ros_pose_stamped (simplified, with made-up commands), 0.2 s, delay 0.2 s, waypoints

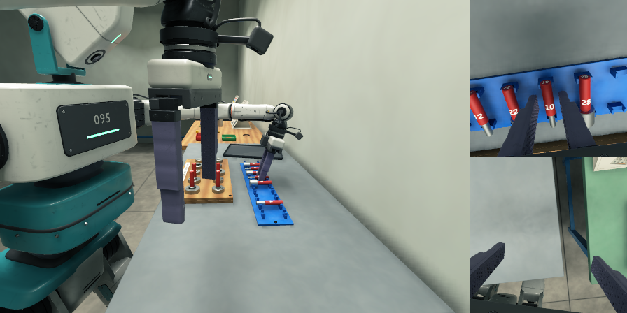R 420 -160 225, 0 0 -100, 0 -100 0, 128. L 475 413 31, -27 -7 -96, 26 -97 0, 31. Base. Camera 534 -454 367, -18 94 -29, 98 19 2
right_pose: {position: {x: 0.4200, y: -0.1598, z: 0.2254}, orientation: {x: 1.000, y: 0.000, z: 0.000, w: 0.000}}
right_gripper: {position: 0.1280}
left_pose: {position: {x: 0.4748, y: 0.4134, z: 0.0313}, orientation: {x: 0.982, y: 0.131, z: -0.138, w: 0.016}}
left_gripper: {position: 0.0308}
base: {forward: 0.0000, left: 0.0000, turn_left: 0.000}

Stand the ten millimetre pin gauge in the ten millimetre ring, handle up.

right_pose: {position: {x: 0.4205, y: -0.1591, z: 0.2257}, orientation: {x: 1.000, y: 0.000, z: 0.000, w: 0.000}}
left_pose: {position: {x: 0.4746, y: 0.4134, z: 0.0253}, orientation: {x: 0.982, y: 0.131, z: -0.137, w: 0.016}}
base: {forward: 0.0001, left: 0.0000, turn_left: 0.001}
